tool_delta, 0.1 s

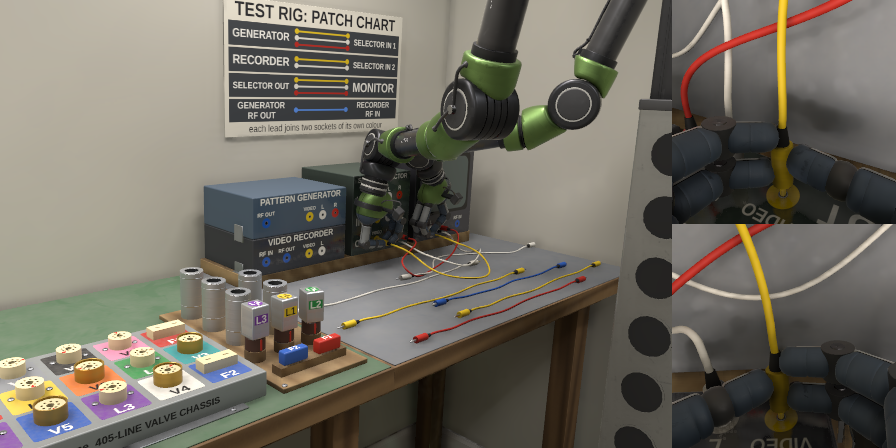R 239 363 1538, -4 100 7, -72 2 -69, 4, tips 0 -14 126, 12 6 130, -12 8 130. L 126 363 1436, 30 88 36, -72 46 -51, 4, tips 0 10 126, 12 -11 129, -12 -11 130. Base. Camera 413, 1 21 98, 100 -3 0

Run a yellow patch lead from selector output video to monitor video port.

R492500499500500500496t500509496i500493495m500492495 L491500499500500500496t500493496i500508496m500509495 B500500500
